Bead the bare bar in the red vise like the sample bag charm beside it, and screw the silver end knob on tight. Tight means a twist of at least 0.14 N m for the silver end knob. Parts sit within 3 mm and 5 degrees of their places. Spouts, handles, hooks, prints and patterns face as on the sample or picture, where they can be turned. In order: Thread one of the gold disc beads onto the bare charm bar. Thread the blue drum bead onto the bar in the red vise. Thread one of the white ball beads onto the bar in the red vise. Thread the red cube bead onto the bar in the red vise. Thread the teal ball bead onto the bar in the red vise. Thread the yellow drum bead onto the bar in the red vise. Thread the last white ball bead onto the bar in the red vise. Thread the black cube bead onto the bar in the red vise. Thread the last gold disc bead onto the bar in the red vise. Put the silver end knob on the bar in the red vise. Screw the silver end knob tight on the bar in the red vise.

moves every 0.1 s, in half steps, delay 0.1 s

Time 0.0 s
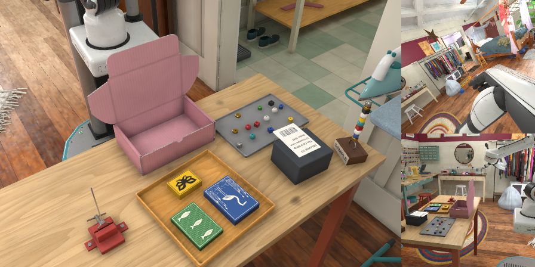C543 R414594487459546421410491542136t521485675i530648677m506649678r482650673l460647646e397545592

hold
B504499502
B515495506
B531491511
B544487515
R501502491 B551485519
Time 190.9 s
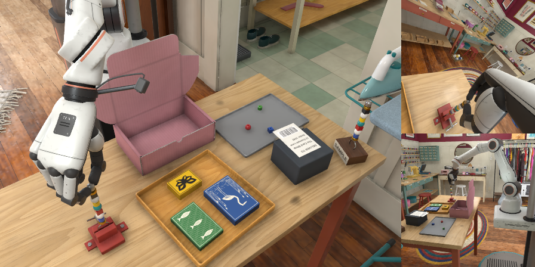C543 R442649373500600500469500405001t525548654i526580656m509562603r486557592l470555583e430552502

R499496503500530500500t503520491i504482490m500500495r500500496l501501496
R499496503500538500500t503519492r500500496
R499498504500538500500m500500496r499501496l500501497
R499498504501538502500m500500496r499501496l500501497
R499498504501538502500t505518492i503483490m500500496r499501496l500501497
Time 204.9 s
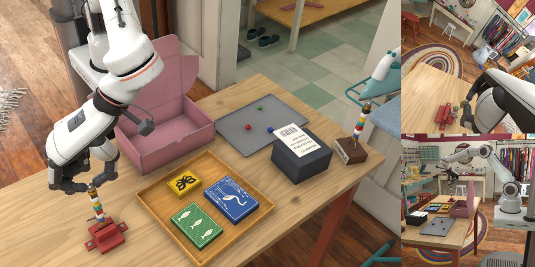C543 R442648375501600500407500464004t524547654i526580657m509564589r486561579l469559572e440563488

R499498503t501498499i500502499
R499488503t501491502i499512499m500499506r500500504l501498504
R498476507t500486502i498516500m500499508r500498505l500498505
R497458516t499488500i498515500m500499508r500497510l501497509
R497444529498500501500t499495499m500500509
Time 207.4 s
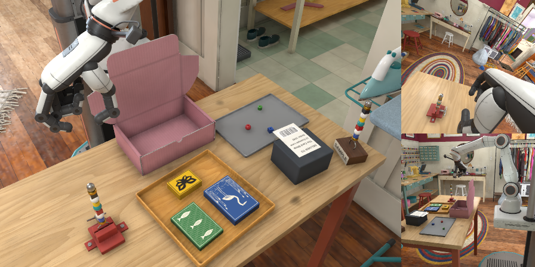C543 R439626396506598484407500464026t524533654i524599656m509562605r486557593l469556585e431546519

done
